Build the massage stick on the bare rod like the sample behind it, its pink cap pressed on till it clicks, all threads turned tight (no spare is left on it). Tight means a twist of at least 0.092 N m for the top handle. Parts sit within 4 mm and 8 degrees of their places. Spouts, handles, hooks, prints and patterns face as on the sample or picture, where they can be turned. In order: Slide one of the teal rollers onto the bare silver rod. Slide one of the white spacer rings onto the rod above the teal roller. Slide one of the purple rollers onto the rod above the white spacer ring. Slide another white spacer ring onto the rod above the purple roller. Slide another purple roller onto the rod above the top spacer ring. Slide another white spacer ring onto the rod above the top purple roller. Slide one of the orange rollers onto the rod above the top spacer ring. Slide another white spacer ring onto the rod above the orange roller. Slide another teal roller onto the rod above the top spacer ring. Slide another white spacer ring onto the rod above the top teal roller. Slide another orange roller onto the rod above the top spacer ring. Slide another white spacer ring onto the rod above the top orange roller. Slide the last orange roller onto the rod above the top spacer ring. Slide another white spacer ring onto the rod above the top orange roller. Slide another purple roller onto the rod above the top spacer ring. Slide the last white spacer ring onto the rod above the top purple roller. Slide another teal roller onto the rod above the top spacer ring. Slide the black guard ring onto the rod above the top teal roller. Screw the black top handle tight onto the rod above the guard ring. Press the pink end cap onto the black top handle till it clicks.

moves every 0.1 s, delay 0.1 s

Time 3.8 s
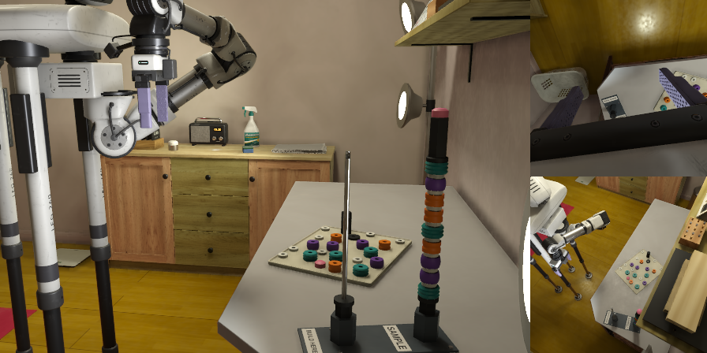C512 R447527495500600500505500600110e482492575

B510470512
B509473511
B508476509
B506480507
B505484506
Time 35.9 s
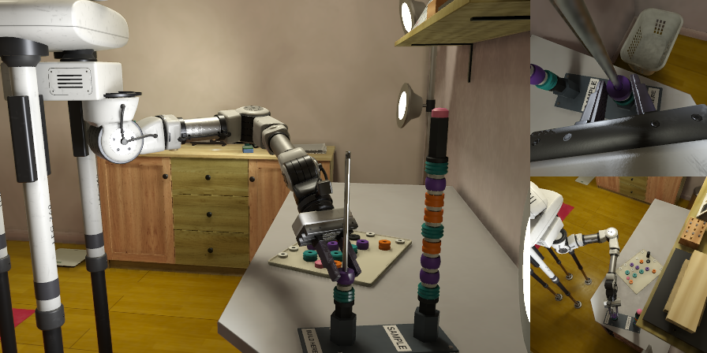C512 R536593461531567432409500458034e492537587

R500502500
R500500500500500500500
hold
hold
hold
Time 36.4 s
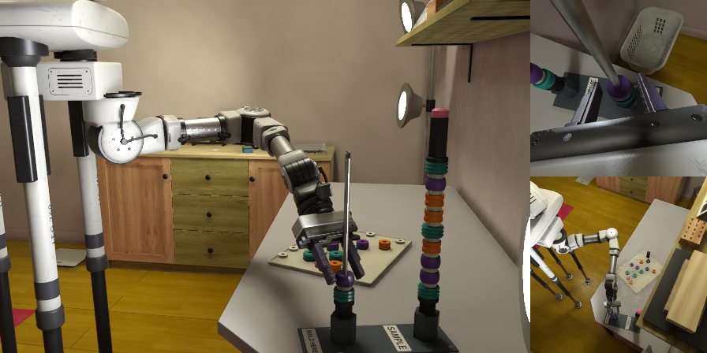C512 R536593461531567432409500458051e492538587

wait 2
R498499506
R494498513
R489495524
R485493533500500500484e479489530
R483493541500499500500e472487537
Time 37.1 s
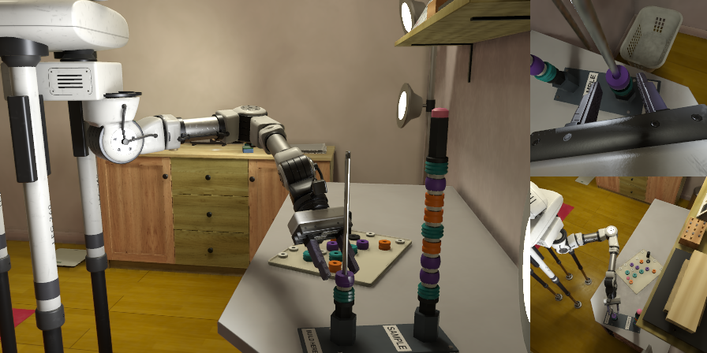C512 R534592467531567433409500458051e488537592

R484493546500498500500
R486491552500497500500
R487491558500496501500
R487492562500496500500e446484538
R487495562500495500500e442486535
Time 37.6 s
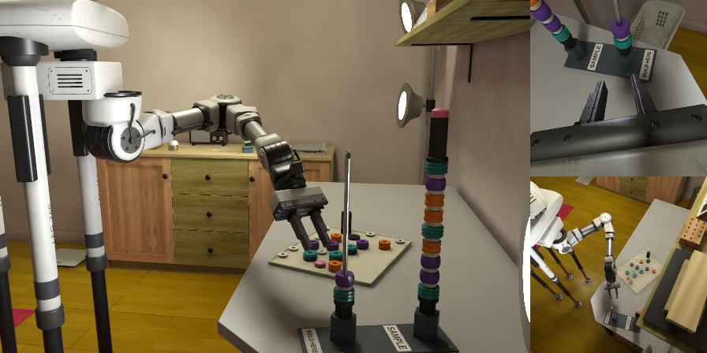C512 R526588494534567434411500454035e468530613

R487499562500494501500
R488503563500493501500
R489510563500488500500
R489515563500483500500
R490519561500482500500
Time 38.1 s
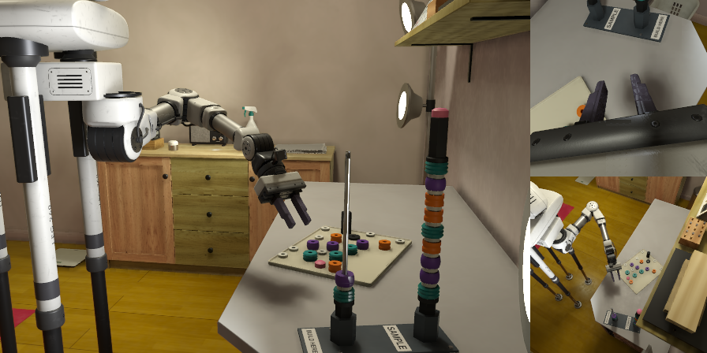C512 R518589531546567441421500439035e428527631

R490523560501481500500
R491525558500480500500
R491526553500481500500
R493528539500487501500
R496528523
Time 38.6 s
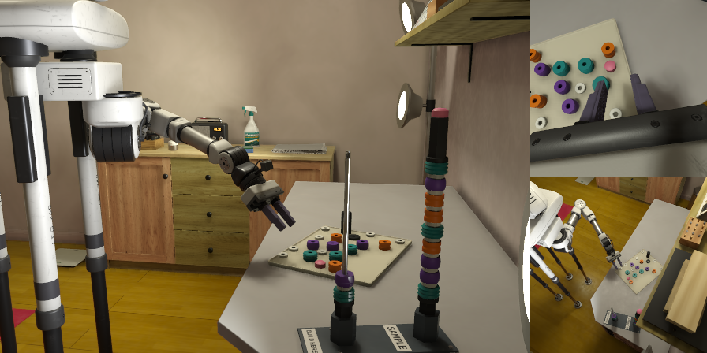C512 R514600560562566458445500417035e405536633

R498524511
R499517504501500500500
R500511502
R500507501
hold
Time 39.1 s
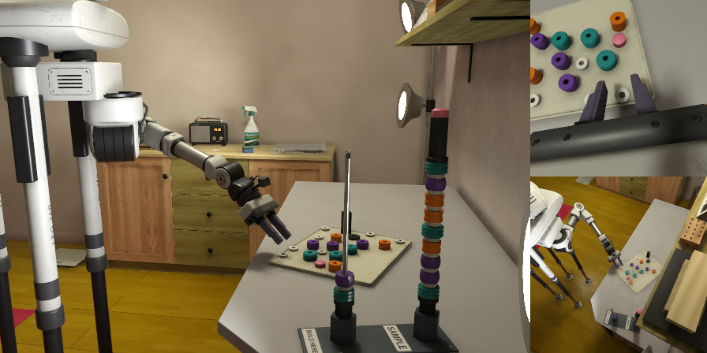C512 R513612566564567462449500414035e401543632

hold
hold
R500505500
R501510500
R501514500
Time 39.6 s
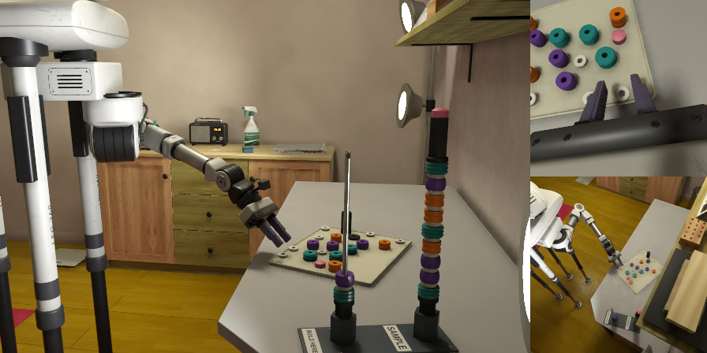C512 R513614566564567462449500414035e401545632

R500516500e502509500
R500513500e502509499
R500510500e501508499
R500506500
R500504500500500500465
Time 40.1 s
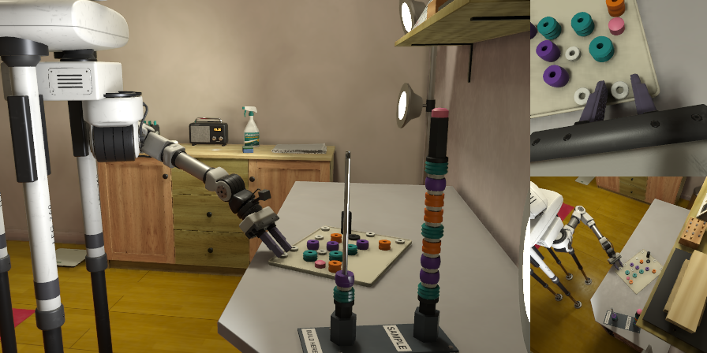C512 R513620566564567462448500414035e402550632

hold
hold
hold
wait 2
R500499500
R500493500
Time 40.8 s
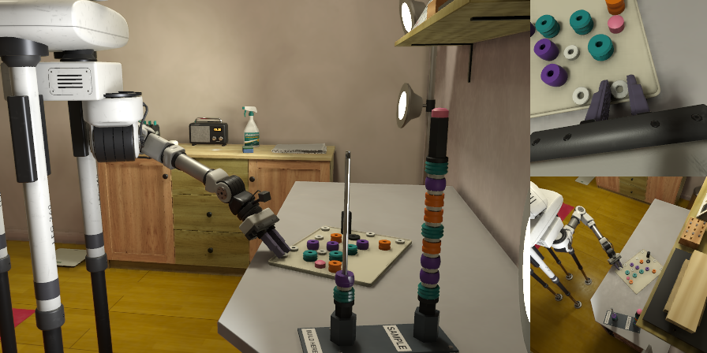C512 R513621566564567462448500414025e402551632

R500485500
R501472498
R502461495
R506456485500501500500
R511456473500503500500e522476502
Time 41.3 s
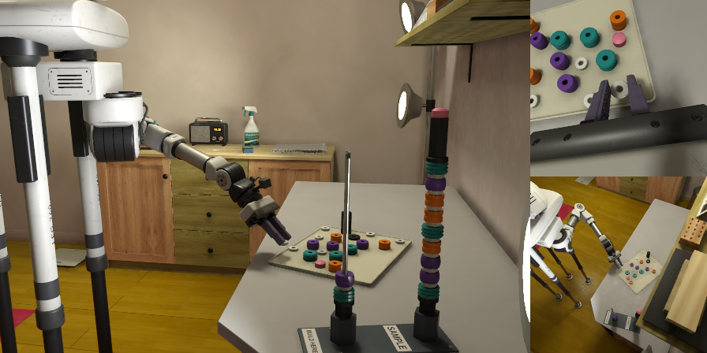C512 R513610565564567462449500414025e402543632

R516458462500503500500e535482502
R519459455499503500500e544487500
R520458453499504499500
R520458452500504499500
R518458452500504500500
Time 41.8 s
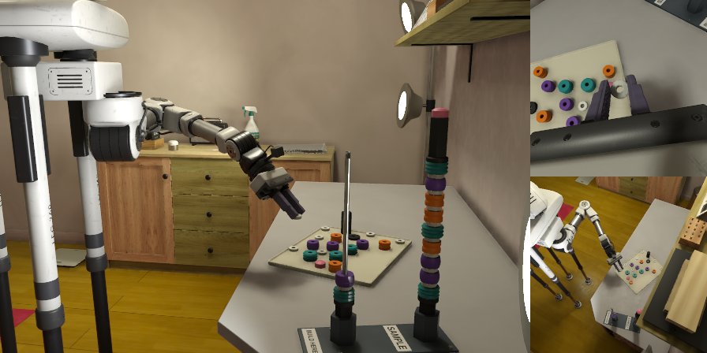C512 R522586545561567458444500417025e421533632

R515458451500504500500
R512457450500507499500e546473481
R510456450499510499500e540471479
R506455450499513500500e536475478
R502455450500515500500e536483477
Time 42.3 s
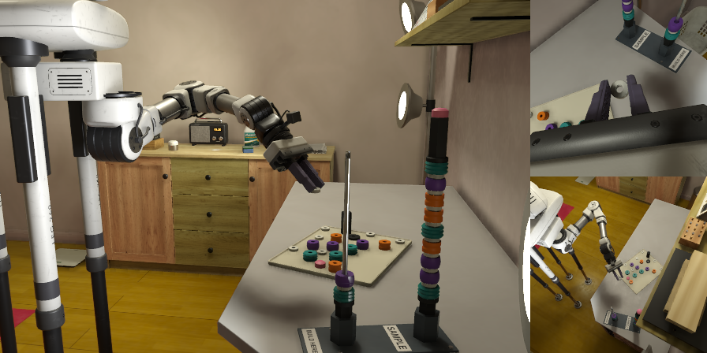C512 R529563518556567451434500425025e448520624

R499455449500516500500
R498455450499516500500
R497456451499517500500
R497460453500516499500
R501471457500512499500
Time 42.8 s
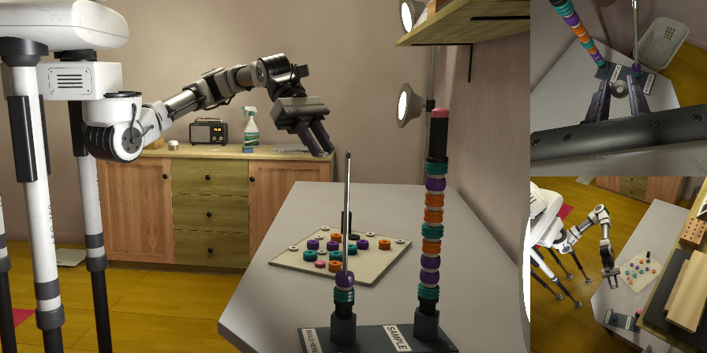C512 R528539491539567437415499447025e467512609

R505482463499507500500
R507492473499503500500
R506498482
R505501490
R503501494
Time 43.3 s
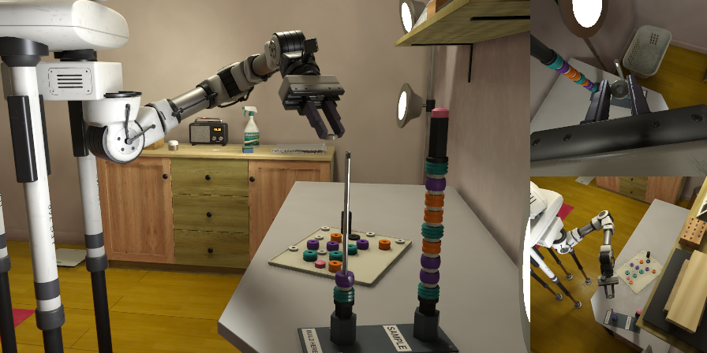C512 R530530473531567432409500458025e479509596

hold
hold
hold
hold
R503501494
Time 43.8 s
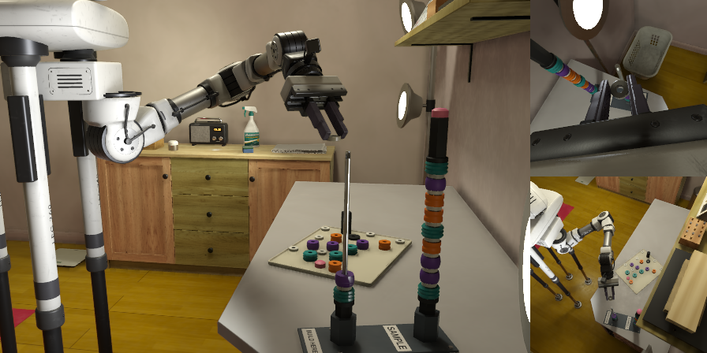C512 R531530472531567432409500458025e480509594

R506502488
R510502480
R511502477
R509504481
R506506489
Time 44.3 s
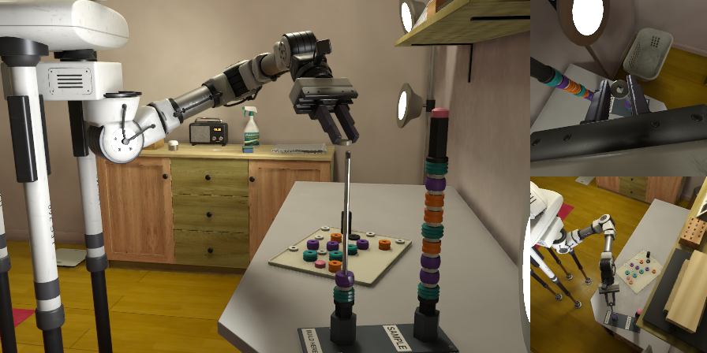C512 R535531463531567432409500458025e484508587

R502507495
R500508499
R500512500
R500517500
R500528500
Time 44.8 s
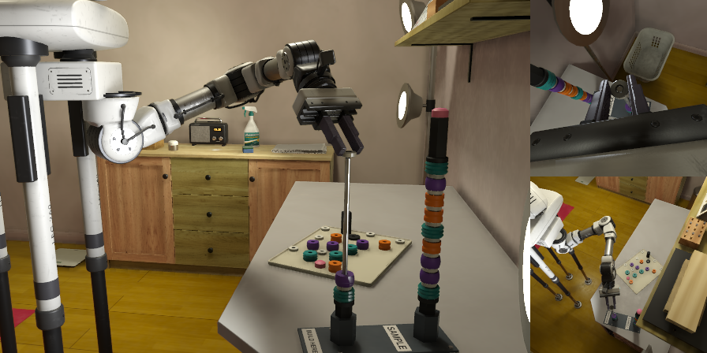C512 R536536461531567432409500458025e486509585

R500539500
R500545500
R500547500
R500549500
R500549500
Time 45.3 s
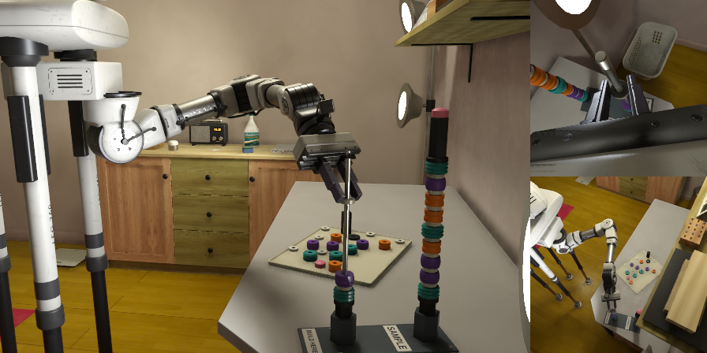C512 R536558461531567432409500458025e488517587

R500548500
R500546500
R499540500
R499532501
R500522501
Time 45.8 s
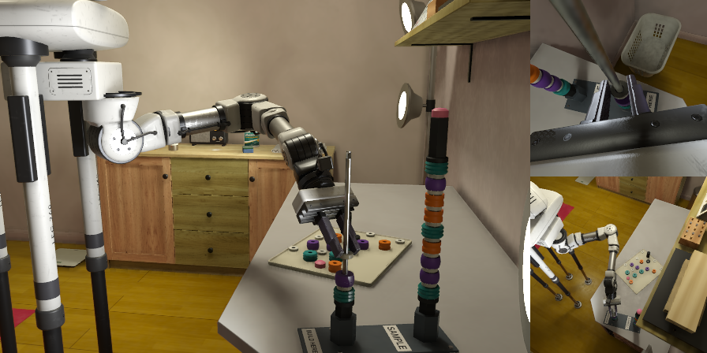C512 R536583461531567432409500458025e491529587

R500515500
R500509500
R500504500501500500518
hold
hold
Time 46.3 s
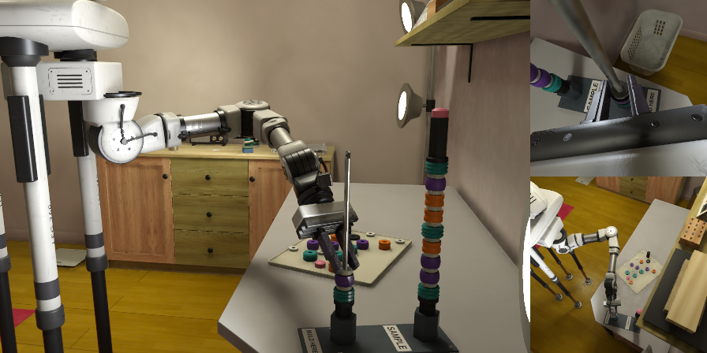C512 R536588461531567433409500458025e492533586

hold
hold
hold
hold
hold
hold
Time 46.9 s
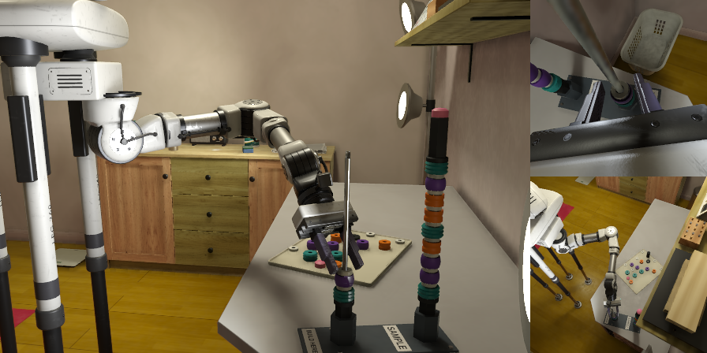C512 R536588461531567433409500458043e492533586

R500501500
hold
hold
hold
R497499506
R494497514
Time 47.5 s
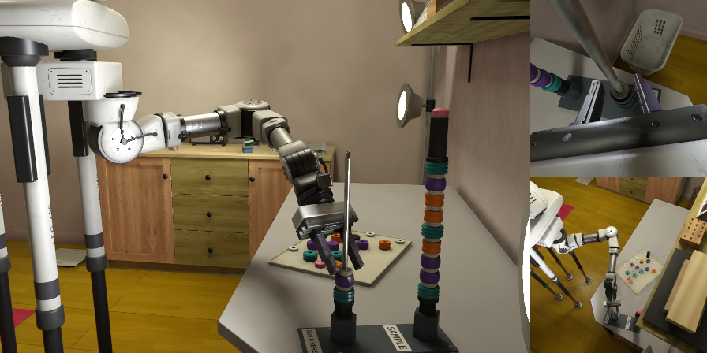C512 R536589461531567433409500458043e492533586

R489495527e484491524
R486494537500499500500
R489496545500494500500
R496500550499488500500
R505506557500480500500
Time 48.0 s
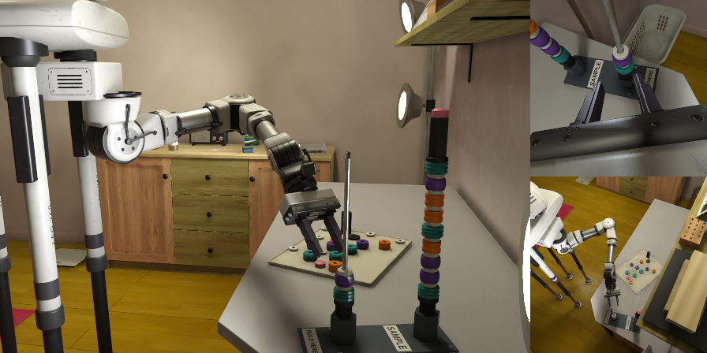C512 R531587480535567435412500452043e482530600

R511510564500473500500
R513511568500470500500
R514511569500470500500
R514512570501470500500e466518522
R513512571501472501500e468512517
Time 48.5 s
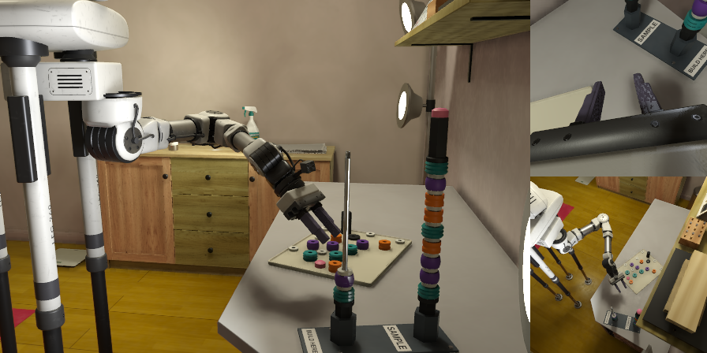C512 R537592515563566459446500416043e462542619

R512511569500480501500e463507518
R511512568500488500500e459501518
R511512568501492500500e461497515
R511511567501492500500e464494513
R510512565500492500500e470492509
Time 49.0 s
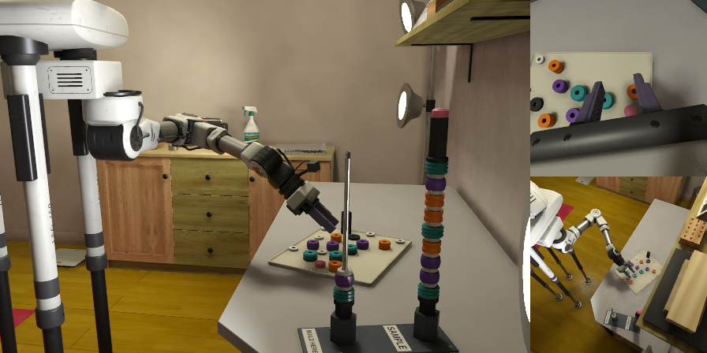C512 R544598552571567480473500404043e441545628

R509513561500493500500
R507518549500494500500
R505524533500496500500
R503523517
R501518507
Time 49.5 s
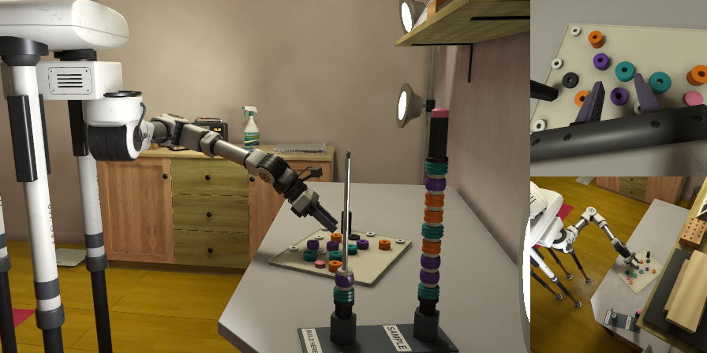C512 R548608578573567487483499401043e429546631

R500512502e501508499
R500507500e500504500
R500503500e500501500
R500501500e500500500
Re500501500
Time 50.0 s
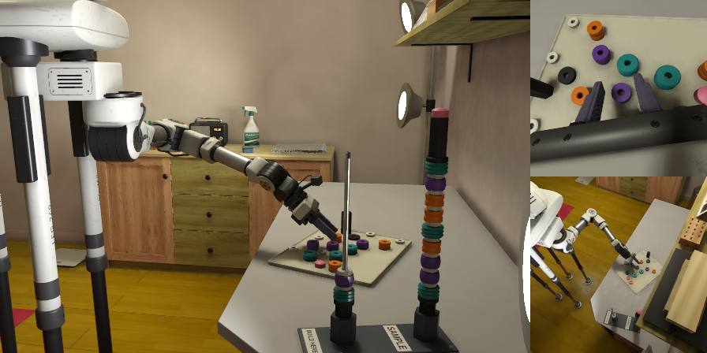C512 R548612579573567487483500401043e429550631

hold
hold
R500504500
R501509501
R501513501
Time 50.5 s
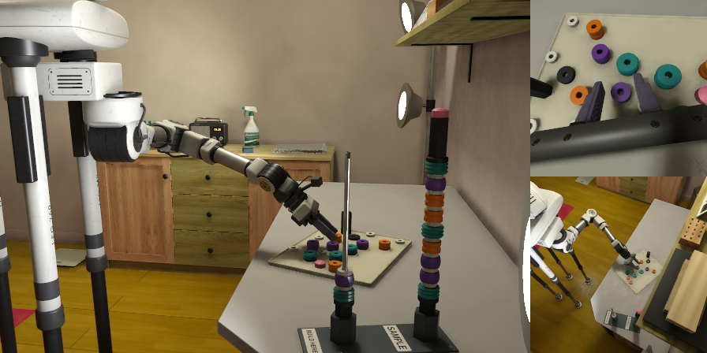C512 R548614579573567487483500401043e429551631

R500515500
R500513499e500508499
R500509500e501505499
R500506500e501504499
R500504500500500500460e501503499
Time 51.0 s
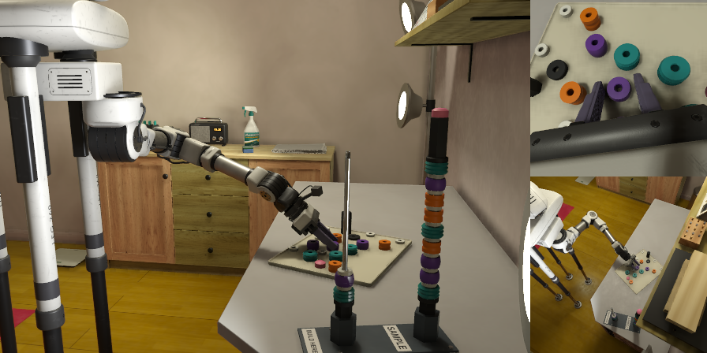C512 R548620579573567487483500401043e429555630

R500502500500500500460
R500500500500500500460
R500500500500500500465
R500499500
R500494500
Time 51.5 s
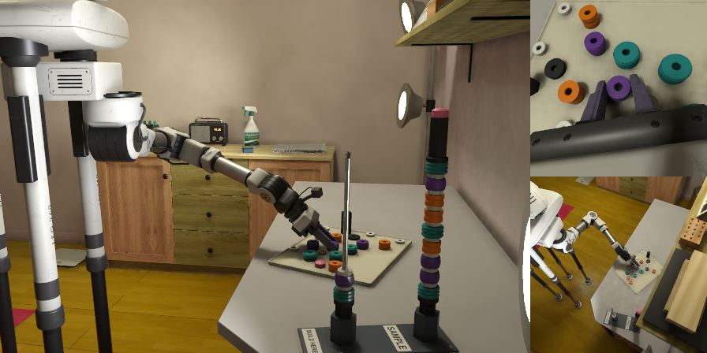C512 R548621579573567487483500401033e429556630

R500485500
R499473499
R499463496e501472503
R498458486500504500500e504464502
R496458474500508500500
